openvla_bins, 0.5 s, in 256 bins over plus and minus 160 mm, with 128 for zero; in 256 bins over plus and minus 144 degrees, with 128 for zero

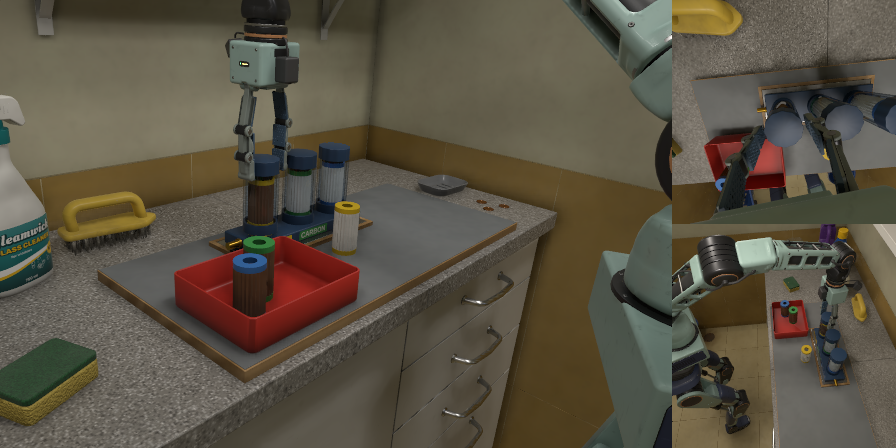R -115 -98 869, -6 93 36, 52 -28 81, 70. Base. Camera 1268, 7 -93 -36

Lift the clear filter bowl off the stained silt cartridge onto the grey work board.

127 128 129 126 154 138 129 128 128 128
